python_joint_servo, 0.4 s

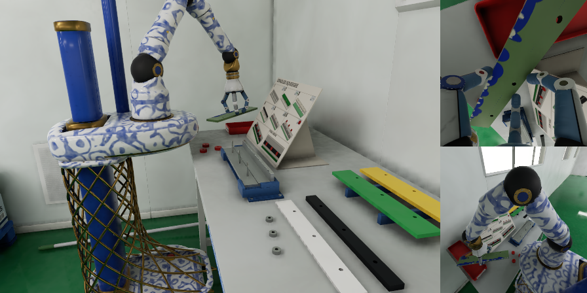R joints -46 32 -14 111 1 37 80, 429 228 117, 7 -9 -99, 69 -72 11, 58, tips 0 -47 145, 25 20 142, -25 20 142. Torso joints 576. Base. Camera 118 -1160 406, 15 94 -30, 98 -17 -4
arm.servo_j([-0.810, 0.567, -0.236, 1.940, 0.021, 0.644, 1.398])
arm.gripper.move(0.058)
arm.move_thumb(0.000, -0.047, 0.145)
arm.move_index(0.025, 0.020, 0.142)
arm.move_middle(-0.025, 0.020, 0.142)
torso.move(0.576)
base.move(0.000, 0.000, 0.000)

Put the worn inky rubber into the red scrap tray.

arm.servo_j([-0.890, 0.698, -0.346, 1.717, 0.137, 0.810, 1.794])
arm.gripper.move(0.043)
arm.move_thumb(0.000, -0.026, 0.141)
arm.move_index(0.025, 0.005, 0.139)
arm.move_middle(-0.025, 0.005, 0.139)
